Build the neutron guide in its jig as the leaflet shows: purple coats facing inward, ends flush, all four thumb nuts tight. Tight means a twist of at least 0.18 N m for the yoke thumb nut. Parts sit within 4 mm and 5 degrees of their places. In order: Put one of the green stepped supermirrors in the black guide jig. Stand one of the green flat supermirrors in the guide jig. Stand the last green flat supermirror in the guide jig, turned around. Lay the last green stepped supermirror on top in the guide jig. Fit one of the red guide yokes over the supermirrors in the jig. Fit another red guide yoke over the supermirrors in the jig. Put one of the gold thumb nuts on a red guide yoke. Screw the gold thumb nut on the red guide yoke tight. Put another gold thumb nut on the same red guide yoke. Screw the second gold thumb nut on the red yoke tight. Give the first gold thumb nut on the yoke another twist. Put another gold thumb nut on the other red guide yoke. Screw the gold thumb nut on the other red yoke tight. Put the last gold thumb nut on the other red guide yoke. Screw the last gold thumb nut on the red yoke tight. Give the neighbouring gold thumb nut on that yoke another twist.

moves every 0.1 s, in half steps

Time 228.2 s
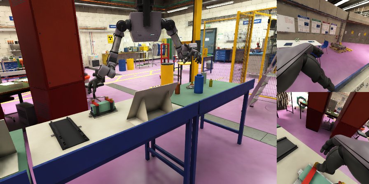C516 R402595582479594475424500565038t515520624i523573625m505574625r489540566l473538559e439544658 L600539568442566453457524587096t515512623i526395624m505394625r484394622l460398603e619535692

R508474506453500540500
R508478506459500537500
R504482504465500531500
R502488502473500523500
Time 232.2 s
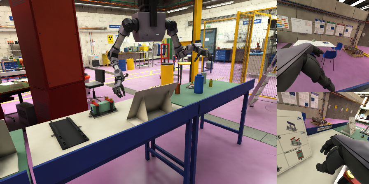C516 R468605576537590476463490407038t515520624i523573625m505574625r489540566l473538559e437529680 L634539598456566439436524573096t515512623i526395624m505394625r484394622l460398603e620535722

R532518513506448508500
R530516513502450510500
R532516513502450512500
R536520515502444512500
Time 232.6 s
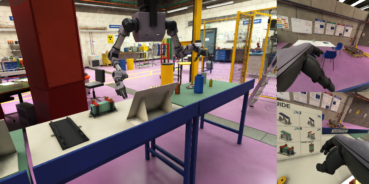C516 R474609579537593490498490400038t515520624i523573625m505574625r489540566l473538559e438530679 L634539598456566439436524573096t515512623i526395624m505394625r484394622l460398603e620535722

R539520517500440512500
R541522519498434514500
R545524521495428516500
R547524522493426516500
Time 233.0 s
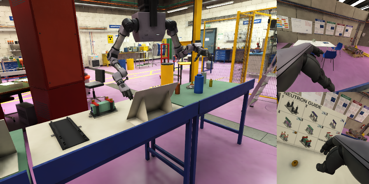C516 R483614584528596503545490411038t515520624i523573625m505574625r489540566l473538559e437532673 L634539598456566439436524573096t515512623i526395624m505394625r484394622l460398603e620535722

R547524524492426514500
R549526526490424514500
R547526526490426514500
R547526526490426514500
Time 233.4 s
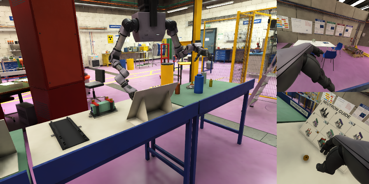C516 R492619589515599507584491446038t515520624i523573625m505574625r489540566l473538559e442536666 L634539598456566439436524573096t515512623i526395624m505394625r484394622l460398603e620535722

R545526525490426514500
R541524523490432514500
R537522521492440514500
R531520519494450512500
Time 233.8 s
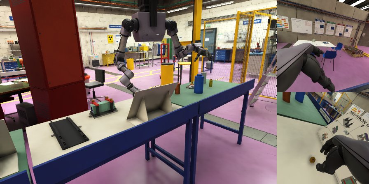C516 R501624593504600503599497490038t515520624i523573625m505574625r489540566l473538559e454543662 L634539598456566439436524573096t515512623i526395624m505394625r484394622l460398603e620535722

R526516515494458510500
R518510511496470506500
R512506506498480504500
R506504504500490502500
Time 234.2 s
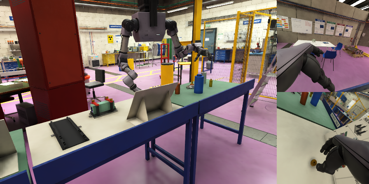C516 R504626595500600501600500510038t515520624i523573625m505574625r489540566l473538559e462545661 L634539598456566439436524573096t515512623i526395624m505394625r484394622l460398603e620535722

hold
hold
hold
R500512498500506500500
R498526498500512500500
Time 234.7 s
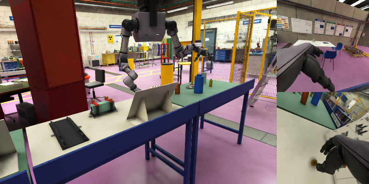C516 R504627595500600501600500508038t515520624i523573625m505574625r489540566l473538559e463545661 L634539598456566439436524573096t515512623i526395624m505394625r484394622l460398603e620535722

R498540498498520500500
R498548498498524500500
R500548498498522500500
R500544498498516500500
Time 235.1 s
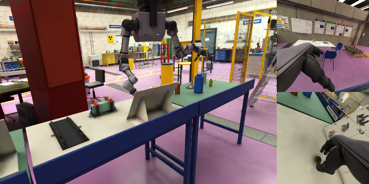C516 R504637595500600500600500493038t515520624i523573625m505574625r489540566l473538559e465546660 L634539598456566439436524573096t515512623i526395624m505394625r484394622l460398603e620535722

R500536500500508500500
R498528500
R500516498
R500506500
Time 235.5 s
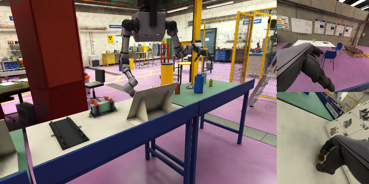C516 R504642594500600500600500491038t515520624i523573625m505574625r489540566l473538559e467547658 L634539598456566439436524573096t515512623i526395624m505394625r484394622l460398603e620535722

hold
Rt500502500m500499500
Rt500505500i500497500m500496500
hold
Rt500504500i500497500m500496500
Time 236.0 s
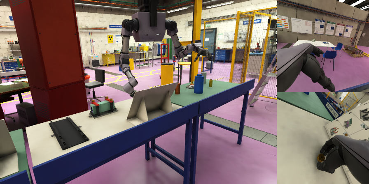C516 R504642595500600500600500491031t515524624i523570625m505570625r489540566l473538559e467547658 L634539598456566439436524573096t515512623i526395624m505394625r484394622l460398603e620535722

Rt500503500i500497500m500496500
Rt500503500i500497500m500496500
Rt500503500i500497500m500496500
Rt500503500i500497500m500496500
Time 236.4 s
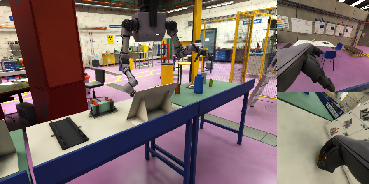C516 R504642595500600500600500491023t515528624i522567625m505565625r489540566l473538559e467547658 L634539598456566439436524573096t515512623i526395624m505394625r484394622l460398603e620535722

Rt500503500i500497500m500496500
Rt500499500i500496500m500496500
Ri500501500m500496500
Rt501513497i500495499m500496498r500500499l500500499
Rt503528490i499489496m500491495r500500497l500500497
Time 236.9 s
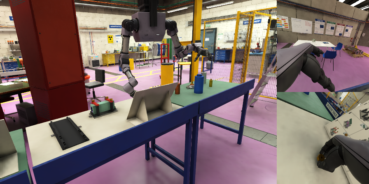C516 R504642595500600500600500491019t515529624i522565625m505561625r489540565l473538559e467547658 L634539598456566439436524573096t515512623i526395624m505394625r484394622l460398603e620535722

Rt503528490i499488496m500490495
Rt503523492r500500497l500500498
Ri499486496r500500497l500500498
Rl500500498
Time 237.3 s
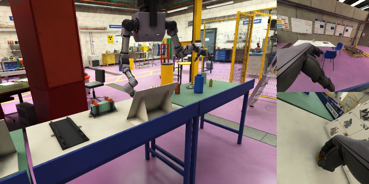C516 R504642595500600500600500491017t514531624i522565625m505561624r489540561l473538556e467547658 L634539598456566439436524573096t515512623i526395624m505394625r484394622l460398603e620535722

Rr500500497l500500498
hold
R500498500i499487496r500501497l500501498
R500482500
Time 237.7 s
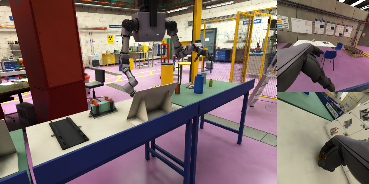C516 R504642595500600500600500491017t514531624i522565625m505561624r488541558l473538553e467547658 L634539598456566439436524573096t515512623i526395624m505394625r484394622l460398603e620535722

R500462500
R500434500r500501498l500501498
R500414500
R500404500t504525491i499486495m500489495r500501499
